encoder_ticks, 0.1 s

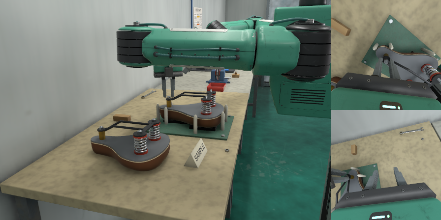R joints 97 63 -93 138 -122 80 77, 514 -245 191, 61 1 -79, 2 -100 0, 46. L joints 93 11 -93 95 -88 88 22, 533 -58 124, 0 0 -100, -88 -48 0, 20. Torso joints 592. Base. Camera 118 969 414, 37 -88 -31, -93 -38 -3
3152,2767,994,3622,657,2962,2926,46,3103,2175,992,3124,1050,3045,2295,20,592,0,0,2048

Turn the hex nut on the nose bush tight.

3155,2767,996,3622,662,2964,2924,46,3111,2176,987,3127,1055,3037,2615,20,590,0,0,2048
